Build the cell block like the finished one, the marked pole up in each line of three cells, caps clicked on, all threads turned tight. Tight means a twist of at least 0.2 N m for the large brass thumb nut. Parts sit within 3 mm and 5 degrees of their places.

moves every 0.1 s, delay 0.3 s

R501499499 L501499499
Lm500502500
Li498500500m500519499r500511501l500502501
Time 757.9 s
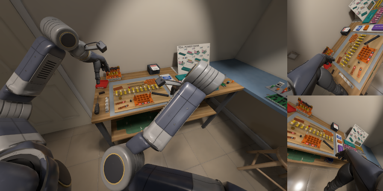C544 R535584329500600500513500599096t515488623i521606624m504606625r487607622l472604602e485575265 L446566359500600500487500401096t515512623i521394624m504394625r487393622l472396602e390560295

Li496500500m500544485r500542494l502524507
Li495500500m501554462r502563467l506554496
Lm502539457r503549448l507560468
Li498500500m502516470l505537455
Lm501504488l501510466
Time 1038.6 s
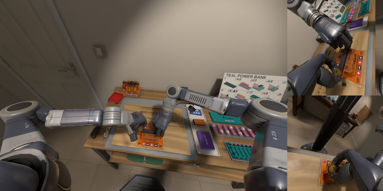C544 R524628312501600500431501428016t515530624i523563625m506561624r490540560l479539555e603564288 L492628317499600501414500449015t516467624i522433626m506442622r490459560l479460554e392566297

R500500500501543500500t501514496i498491498m500496499l500501498 L503500490498537500500t504491497r499499498
R500501501502539500500t502515495i497490497m500495499r499501499 L501501489498540501500t503495498l500499499
R500502503502533500500i497491497l500501499 L499501487498542501500t501514505i502502500m500494503r500501507l500502506
R500501504501522500500t508514496r500501499e498477499 L498501486497543502500t500518506i503501500e524514520
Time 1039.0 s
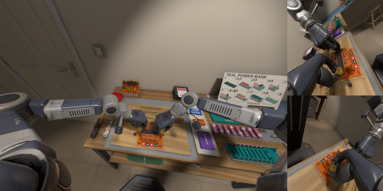C544 R524627311501600499401501488016t514531624i525563625m506561624r490541557l479540552e613558276 L493627318501600503400501497002t514456620i521436626m506444622r490458557l479459552e393566298

R500501505501510500500t510513497i496494498r500502499l500501499 L497502487497537502500t500513504i504499501e525505520
L497502495499520501500t503505501r500500502
R499499499t505511497i498493498m500496498 Lt502500500i502504499r500500502l501500502
Lt502499500r500500502
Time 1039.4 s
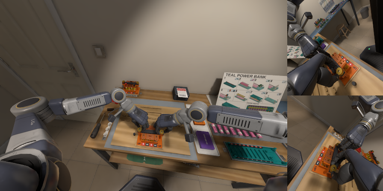C544 R524628312500600500404500529016t513531623i525562625m506562625r490542556l478541551e614549274 L493628317501600501416500554018t513470625i523436626m506439625r490459563l478461557e402571306

Rt503508498i499495498m500497499 L499500499500500500500t501502499i500500499m500497500r500500502
R499499499500500500500t501503500i500498500m500499500 Lt500505499i500495499m500492500l500500501
Rt500499500i500501500m500501500 Li499494499m500491500
Rt500498500i500502500m500502500 L500499499t499502500i499495500m500495500
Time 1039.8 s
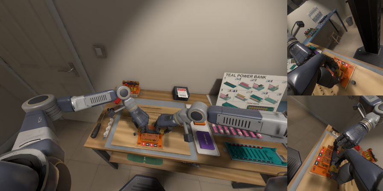C544 R524628312500600500404500529016t514530624i524562625m506561625r490543556l478542551e614549274 L493628316501600501422500562019t516472625i526438626m506438625r490459565l479461559e403572307

Rt500498500i500504500m500504500 L500498499m500499500
R500496499t500497500i500505500m500505500 L500495499i499499501m500502500
R500491499 L500491499
R500488499t501499500m500503500r500499502l500499501 L500488499
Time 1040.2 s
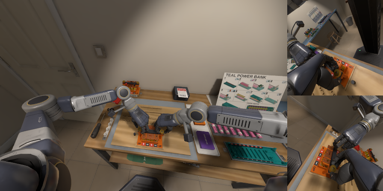C544 R524628312500600500404500529021t514528624i524564625m506563625r490543556l478542551e614549274 L493628316501600501422501562031t515476624i525431625m506429625r490459566l478461560e403572307

R500487499t501499500m500502500r500497504l501497503 L500487498
R500488498r500499505l500499504 L500488498
R500490499r500499503l500499503 L500490499
R500494499r500501504l501499505 L499494499
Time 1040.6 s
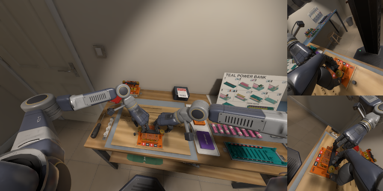C544 R524624312500600500404500530027t514525624i524568625m506568625r490542557l478541551e615547272 L493624316501600501422501562030t515476625i524431626m506431625r490459566l478461560e403570307

hold
Rr500501503l501500504
Rr500500502
hold
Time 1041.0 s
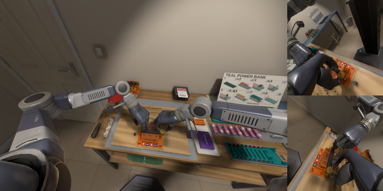C544 R524620312500600500404500529028t515525624i524568625m506568625r490541562l479539557e615546272 L493620316501600501422500562030t515476625i524431626m506431625r490459566l478461560e403569307

Rr500499501
R499501499t500499500i499501500m500502500 L500500499500501500500t500501500m500499500e502496502
R499505498r500499501 L500501499500503500500
R500510498m500501500e499502503 L500504499500504501500
R500513499 L500506498500505501500
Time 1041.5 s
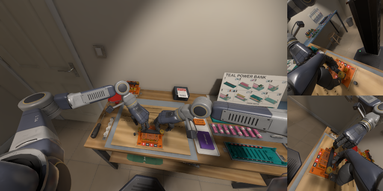C544 R524621312500600500404500529028t515525624i524568625m506568625r490541565l479539560e615546272 L493620316501600500422501563030t515476625i524431626m506431625r490459566l478461560e403568308

R499513499 L499509498500504501500
R499510499 L499512499500502500500
R500505499 L500512499
L500509499
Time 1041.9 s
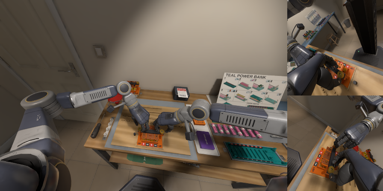C544 R524625312500600500404500529030t514524624i523569625m506570625r490540566l479539560e614548273 L493623316500600500426500567031t515477625i524431626m506430625r490459566l478461560e405569309

L500505499
R500500499
hold
hold
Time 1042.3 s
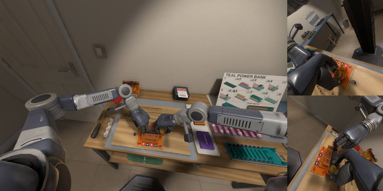C544 R524628312500600500404500529030t514524624i523569625m506570625r490540566l479539560e615549274 L493627316500600500427500568031t515477625i524431626m506430625r490459566l478461560e405572308

hold
R499500499t501505500i500495500m500496500 L499500499t500494500i500506500m500505500
hold
R500500499t500505500i500495500m500496500 Lt500494500i500506500m500505500
Rt500499500i500496500m500495500 L500500498t500498500i500502500m500501500
Rt500502500i500499500m500499500 Lt501493498i499505499m500503499r500500499l501500499
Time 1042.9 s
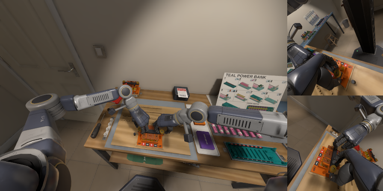C544 R524628312500600500404500529024t515527624i523566625m506567625r490540566l479539560e614549274 L493628316500600500427500568023t515472625i524435626m506434625r490459566l478461560e405572308

Rt501513497i499495498m500496498r500500498l500500498 Lt501488496i499506498m500505498r500500497l501500497
Rt502523492i499490496m500492496r500500497 Lt501492498i499504499m500503499
Rt503525491i499488496m500491496r500500497l501500497 Lt501492498r500500497l501500497
Ri498487496m499491497r500500497 Lt501491497i499505498m500503498r500500497l501500497
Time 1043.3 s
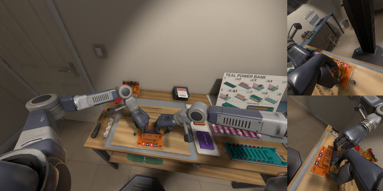C544 R524628312500600500404500529020t515528624i523563626m506564625r490540566l479539560e615549274 L493628316500600500427500568019t515470624i524438626m506436625r490459565l479461559e405572308

Rt503522492r500500497l501501497 Lt501490497
Rt503521493i498488496m500492497r500500497 Lt501489497m500504499r500500497l500500498
Rt503519494i499489497m500494498r500500497l500500498 Lt501487496i499506498l500500498
Rt503517494i499491497m500495498r500501497l500500498 L500499499t501485496i499507498m500505498r500499497l500499498
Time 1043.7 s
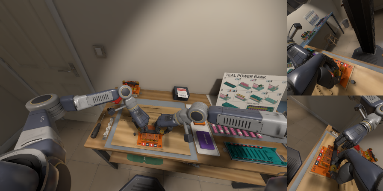C544 R524628312500600500404500529016t515531624i523562625m506562624r490540562l479539556e614549274 L493628316500600500427500568018t515470624i523438625m506437624r490460561l479461555e405572308

Rt502515495i499492497m500496498l500500498
Rt502513496i499494498m500497499r499501498l500501498e501506500 Lt501484496i499508498m500506498l500499499
R499500499t502512497e503520498 Lr500499498l500499499
Rt502514496i499493498r500501499l500501499e505533495
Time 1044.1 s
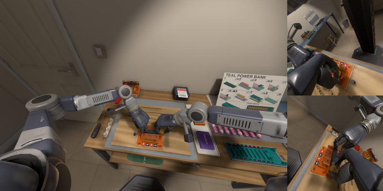C544 R524628312500600500404500529016t515531624i524562625m506562624r491541558l479540553e615549274 L493628316500600500427500568017t515469624i524438625m506437624r490459558l479460553e405572308

Rr500501499l500501499e505536494 Lt501487496i499507498r499499499l500499499e502501501
Re503536493 Li499506498m499505498r499499499
Re500538493 Lt501489497i499505499m500504499
Re498538493 Lt500490498m500503499
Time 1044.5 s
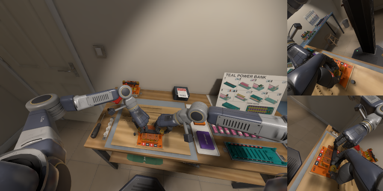C544 R524628312500600500404500529017t515530624i524562625m506562624r490542557l478541552e617560271 L493628316500600500427500568017t515469624i524439625m506437625r490458556l478459551e405572308

Re495538493 Lt500491498i499504499r500499500
R499500499500512500500t503523492i498489496m500493497r500501500e494544487 L499500499500513500500t501485495i499507497m500506497
R500500499500531499500t504526490i498487496m500491496e489554481 L498500499500532500500t501483494i499508497e527497518
R500499500500533500500t505528490i498487496m500490496e488543486 L498499498500533500500i499509497m499508497
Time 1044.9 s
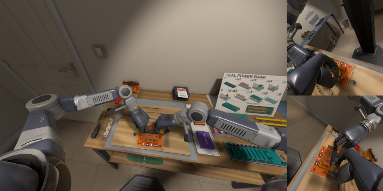C544 R524628312500600500404500529017t515530624i524562625m506562624r490542556l478542551e616577267 L493628316500600500427500568017t515470625i524438626m506437625r490457556l478458551e405572308

R500499500500519500500 L499499498500517500500t501479493i498511497m499510496
Rt505526490i497486495 Lt501477492i498511497m500511496
Rt505523491i497487495m499490496 Li498511496
R499499500t505521493i497488496m499492497 Li498510496m500510496
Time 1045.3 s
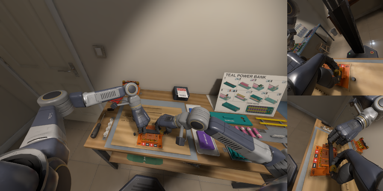C544 R524628312499600500421500561015t514531624i525562625m507562624r490543556l478542551e612593262 L492628316501600500457500590016t515469624i524439625m506437625r490457556l478458551e413571314

R499500500500511500500t505519494i498490497m499493497 L499500499500511501500t501479493i498509497m499509496
R500500499500530500500t505519494 L498500499500530501500t501481494i498508498m499508497e528495513
R500500499501534500500t504518494i498491497m499495498 L499499499500534500500m500508497
R500499500501519500500t504517495 L499499499500519500500t500482494
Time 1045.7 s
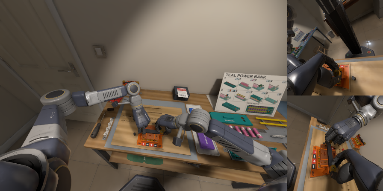C544 R524628312500600500424500565016t515531624i524562625m506561624r490543556l478542551e612594262 L492628316501600500460500592016t515469624i524440625m506438625r490457556l478458551e416571315

R499499500 Lt499483495i499508497m500506498
R499500500500501499500t505518494m500494497 Lt498484495m500506498
Li499507498
Lt498485496i499506498m500505498
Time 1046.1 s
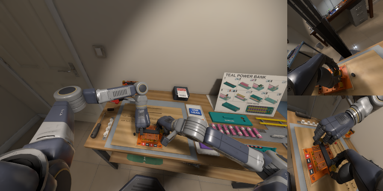C544 R524628312499600500451500587016t514531624i524562625m506562624r490543556l478542551e608599263 L492628316500600500495500600016t517469624i524439626m506438625r490457556l478458551e424570318

R500499500500510500500t506520493i498490496m500493497 L499500499500509500500t497485496
R500500499500529500500t506521493i498489496 L499500500501529500500t497486496e525493508
R500500499500535500500 L499500500501535500500m501505498e531483510
R500499499501520500500t507522492m500492497 L500500499500520501500t497487496i499505498
